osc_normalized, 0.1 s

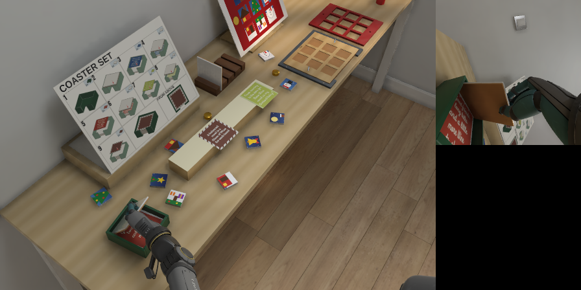R 629 110 103, 71 -34 -62, 71 27 65, 1, tips 12 32 104, 18 45 105, 2 46 105. Base. Camera 36 366 1094, 48 -44 -76, -68 -73 0

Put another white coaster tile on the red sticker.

[-0.012, 0.000, -0.017, 0.055, 0.063, 0.071, 1.00, -0.006, -0.057, 0.013, 0.003, 0.037, 0.013, -0.005, 0.025, 0.006, 0.000, 0.000, 0.000]
